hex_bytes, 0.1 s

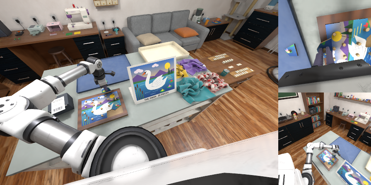R -253 543 447, 0 100 1, 44 1 -90, 10. Base. Camera 613, 0 80 60, 100 0 0

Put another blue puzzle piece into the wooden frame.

7B495E800800800800FF3800800800
